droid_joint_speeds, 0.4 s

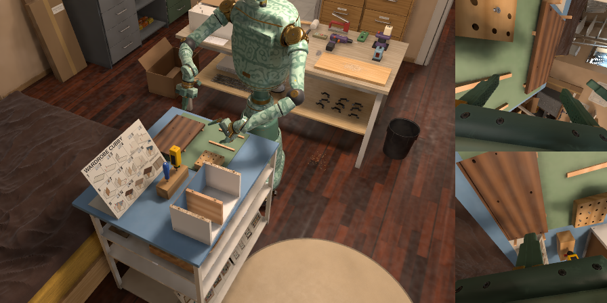R joints 61 20 -68 84 74 -96 69, 552 -82 226, 34 8 -94, -27 96 -1, 0. L joints 49 38 -77 72 -68 40 -2, 505 116 135, 22 -78 -58, 14 -57 81, 110. Torso joints 451. Base. Camera 1630 1321 1562, -51 -51 -69, -70 71 0

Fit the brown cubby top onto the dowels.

[0.00, 0.00, 0.00, 0.00, 0.00, 0.00, 0.00, 1.00, 0.00, 0.00, 0.00, 0.00, 0.00, 0.00, 0.00, 0.00, 0.000, 0.100, -0.220, 0.067]
